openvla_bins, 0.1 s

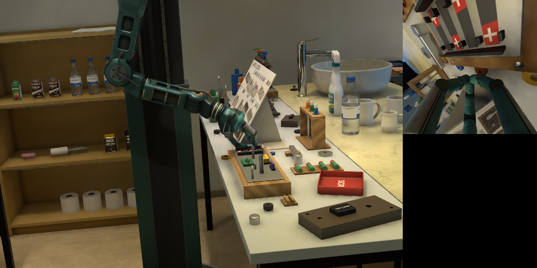R 173 33 1787, 65 66 38, -61 16 78, 0, tips 0 -8 153, 7 4 153, -7 4 153. Base. Camera 1373, -7 -96 -26

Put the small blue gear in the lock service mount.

128 130 129 128 128 128 0 128 128 128 128 128 128 128 128 128 128 128 128
